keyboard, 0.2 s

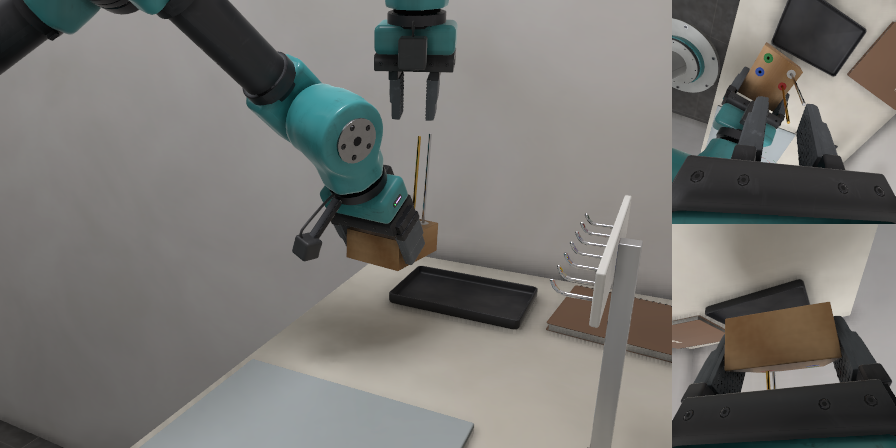R 59 276 771, 32 84 43, -80 -1 60, 80. L 99 110 808, 2 99 14, 98 1 -22, 31. Camera 392, 0 31 95, 100 1 0

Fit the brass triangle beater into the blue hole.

R> x18 L> x1
